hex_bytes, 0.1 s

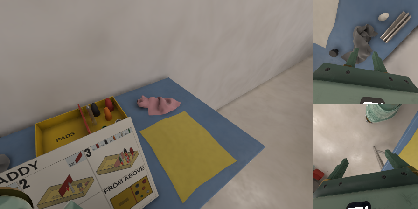R 378 330 10, 0 100 0, -90 0 43, 110. L -750 407 193, -2 100 -2, -80 0 60, 42. Base. Head 26 41. Camera 561, 0 66 75, 100 0 0

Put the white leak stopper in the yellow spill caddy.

8008008008008008000008008008008008008009F078A83D7FA800800
